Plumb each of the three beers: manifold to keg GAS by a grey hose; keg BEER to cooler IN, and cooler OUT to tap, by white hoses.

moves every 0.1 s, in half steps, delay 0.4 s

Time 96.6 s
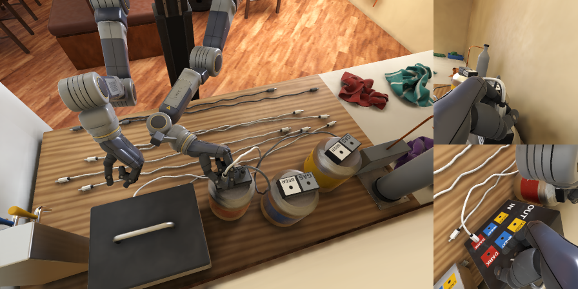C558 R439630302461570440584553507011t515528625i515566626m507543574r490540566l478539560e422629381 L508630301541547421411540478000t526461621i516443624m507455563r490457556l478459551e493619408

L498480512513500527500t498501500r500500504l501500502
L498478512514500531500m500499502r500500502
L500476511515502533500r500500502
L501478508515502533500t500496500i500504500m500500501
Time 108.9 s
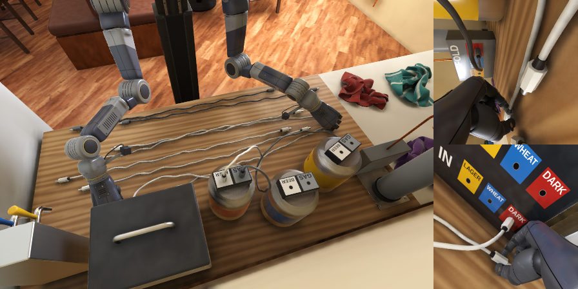C558 R424680299503600492541491409004t515532625i516559626m507543574r490540566l479539559e424648399 L621681386569567529459502591004t514467624i515439625m506456573r490460565l479461558e525659452

R493460526497504499500m500500497r500500497l500500498 L499464503t502488496i502513495m500500497r500500497l500500498
R489448539497506499500 L497452503500504500500t501493498i501509497m500500497l500500498
R483442554500508500500i503484494m500500497r500501497l500501498 L498442505500506500500t501495498i501507498m500500497r499499498l500499498
R477440567502510499500 L497436510500508500500m500500497l500499499
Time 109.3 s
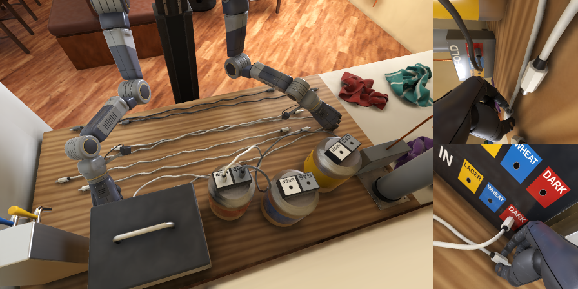C558 R424679301503600493541492409004t515532624i516558625m507544569r490540561l479539555e424649400 L621680386568567529459502591003t515466624i516440625m507456569r490460561l479460554e525659451

R469450579502510499500m500500497l500501498e502518533 L490434523500508500500t500493498r500498499
R462462590500510500500e499522541 L481436540500508500500i500506498
R460472595500508500500t502516494m500501498r500501499l500501499 L471454559500508500500i500507498r500499500
R461478597502506499500 L466476571500506500500t501491498i501509498r499499499l500499500
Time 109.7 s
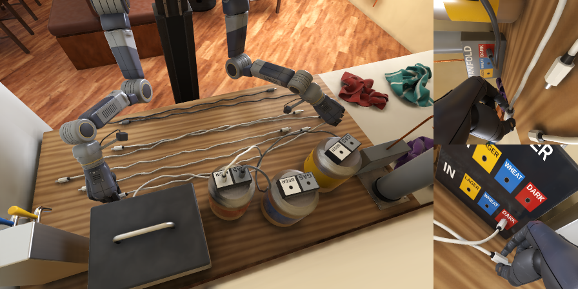C558 R421668310503600491536491407004t515532624i516558625m507544566r490540558l479540553e424652406 L621669387569567527462502592004t515467624i516440625m507456565r490459558l479460552e526659450

R458482596502504499500 L464490577500504500500t502489497i502510497m500499499
R458486596502504499500r499502499 L464496577500504500500t502488497i502512496l500499499
R458488596 L464504577t502486496i502514495
R458490596502502499500 L463512575503502501500t501485495i502515494
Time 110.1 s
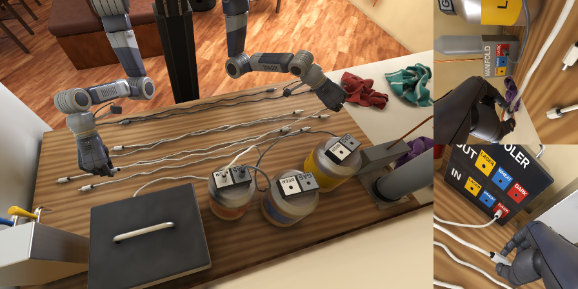C558 R414660327503600490530490405004t515532624i516558626m507544563r490541557l478541552e424656414 L617658394571567523467502595004t514467624i516440625m507456564r490458557l479459552e525660454

R458498596502502499500 L469530564i502515495
R459512593502502499500 L480548547500502500500
R468538573 L489558526t502487496i502512496
R479562549502502499500 L494560513t501493498i501508497
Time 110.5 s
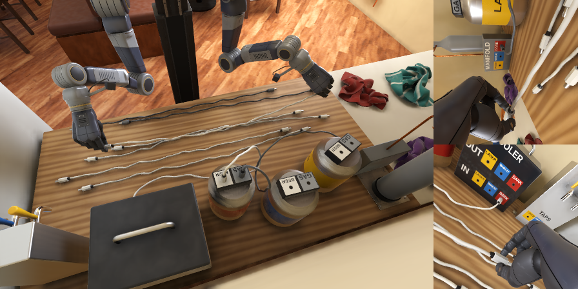C558 R405657348502600490527490404004t515533624i516559626m507545563r490543556l478541551e420660425 L609657411572567520471502596004t515467624i516440625m507455563r490457556l478458551e517663467

R489570526t503516495 L498554505t501494499i501507498
R495566510 L499544503m500500501l500501501
R499554503 L498534501r500500501
R499542503 L498526501t501493498i501507498
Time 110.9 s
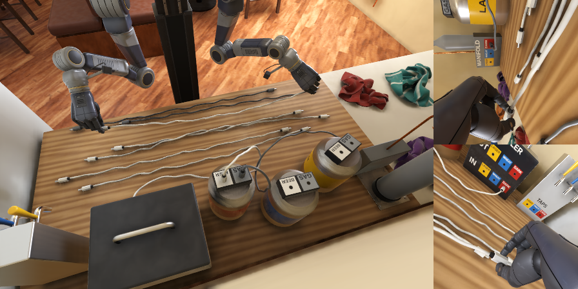C558 R397660367503600491525491404004t515533624i516559626m507545563r490543556l478542551e418663441 L604666421572567520472502596004t514466624i516440625m507455563r490457556l478458551e507662481

R501530502 L500520500
R501520502 L501516502
R499510503 L499508503
hold
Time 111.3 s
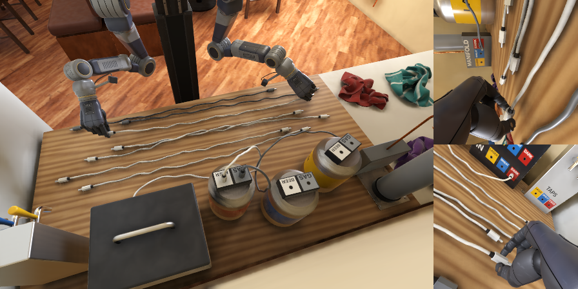C558 R395674370503600492525491403004t515532624i516558626m507545563r490543556l478542551e417661458 L603677422572567520472501596005t514467624i515440625m507455563r490457556l478459551e505661485

hold
hold
Rt502508498i501492498 Lt500497499i500504499
R500500500t499500500i500499500 Lt500500501i500501500
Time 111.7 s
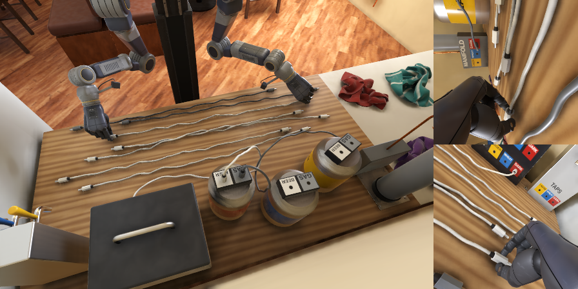C558 R395679370503600492525491403004t515532624i516558626m507545563r490543556l478542551e417660461 L603680422572567520472502596005t514467624i515439625m507455564r490457557l478459552e504660486

Rt500499500i500501500 Lt500501500i500498500
Rt500497500i500502500 Lt500502500i500497500
Rt501497500i500504500 Lt501504499i500496499
Rt501497500 Lt500503500
Rt500499500i499504500m500500502r500499502l500499502 Lt500502500m500501505r500502504l501502502
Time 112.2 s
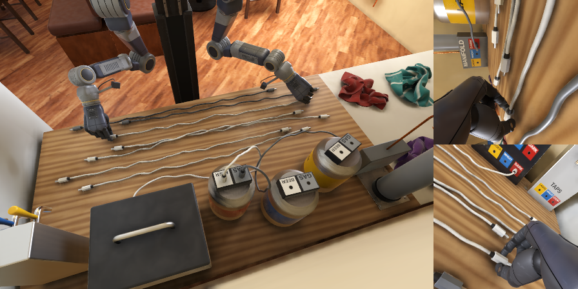C558 R395679370503600492525491403005t515532624i516559626m507545563r490543556l478542551e417660461 L603680422572567520472502596006t514468625i515439626m507455564r490457557l478459552e504660486

Ri499503499m500499507r500498506l500499503 Lt500501500m500500504r500500504l501502503
Rm500500506r500499504l501497504 Li500500501m500501506r500500504l501501505
Rm500500503r501497504l501499505 Lm499499504r500500503
Rm500498504r501498504 Lm499500502l500500503
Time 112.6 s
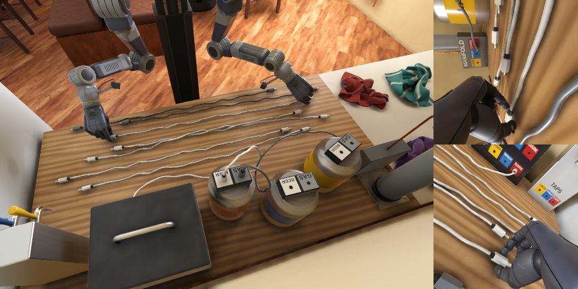C558 R395679370503600492525491403011t516528624i516563626m507545563r490543556l478542551e417660461 L603680422572567520472502596011t514471624i515435625m507455564r490457557l478459552e504660486

Rm499499505l500501503 Lm500500502r500500502
R499492503501502502500r500500502l500500502 L500494500m500500502r500500502l500500502
R498478501501504504500r500501501 L498482501
R499468498506506509500m500501501r499501502 L491472499501498497500m500500502r500501501l501500501
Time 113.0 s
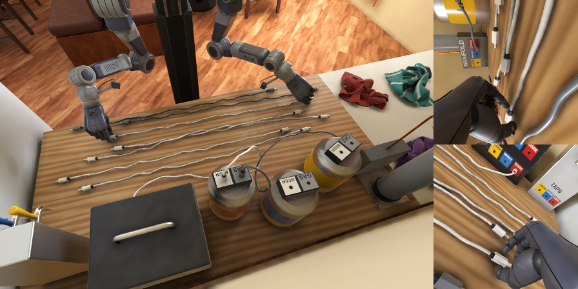C558 R395679370503600492525491403012t515528624i515566625m507544569r490540562l478539557e417660461 L603680422572567520472502596012t514472624i515434626m506455571r490458563l479461557e504660486

R497466493511512513500 L479464495504496494500r500501501
R490460485514516518500 L461462494506496493500
R480448476514518525500 L443462492506496493500m500501501r500501501
R470438467513516527500 L434464490504496494500
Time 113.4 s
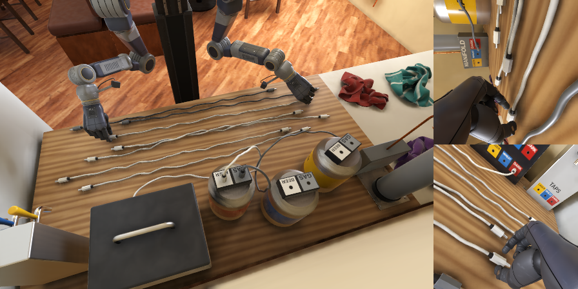C558 R395677370501600492523492403012t515528624i515566625m506543573r491539564l478539559e417661460 L603679422572567520472501596012t514472624i515434626m506456572r490458565l478461559e504660486

R459430462509514529500 L429464489502496495500
R447428465507510529500 L428464492503498497500
R436432474504506531500 L429464495
R427442488499502530500 L430462497
